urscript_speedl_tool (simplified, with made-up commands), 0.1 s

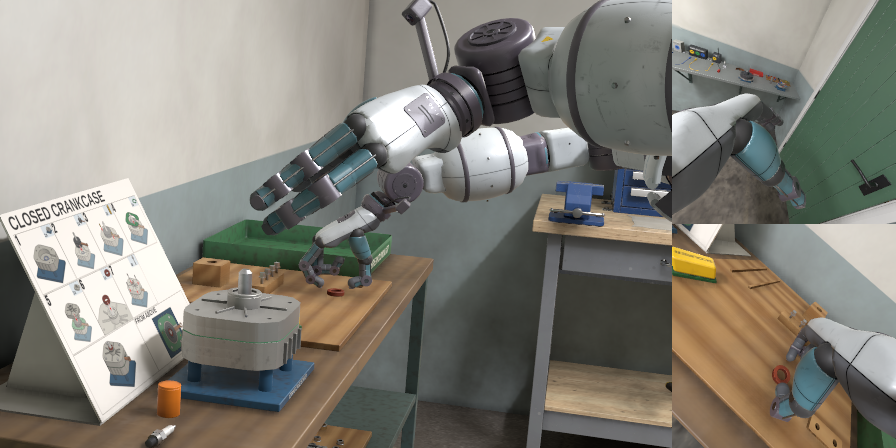R 32 495 2090, 0 100 -1, -100 0 -5, 28, tips 24 25 133, 25 91 135, 9 54 92. L -35 145 997, -78 61 14, 15 -4 99, 119, tips 21 14 152, 30 -130 154, 6 -130 154. Base. Camera 1380, 1 17 99, 100 -7 0

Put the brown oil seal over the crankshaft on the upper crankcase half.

right: speedl(in_tool([-0.007, 0.004, 0.003, 0.00, 0.00, 0.00]), a=5)
right: rq_move(197)
right: set_thumb([0.000, 0.000, 0.000])
right: set_index([0.000, 0.000, 0.000])
right: set_middle([0.000, 0.000, 0.000])
left: speedl(in_tool([0.000, 0.000, 0.000, 0.00, 0.00, 0.00]), a=5)
left: rq_move(0)
left: set_thumb([0.000, 0.000, 0.000])
left: set_index([0.000, 0.000, 0.000])
left: set_middle([0.000, 0.000, 0.000])
set_base([0.000, 0.000, 0.00])
